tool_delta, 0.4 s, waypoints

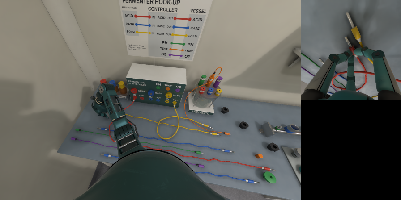R -295 677 393, 1 100 0, 94 -1 33, 4, tips 0 -4 154, 17 10 149, -7 4 154. Base. Camera 695, 0 79 61, 100 0 0

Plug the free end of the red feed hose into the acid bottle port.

R499500503500500500526t500480499i503502503m487508499 B500500500
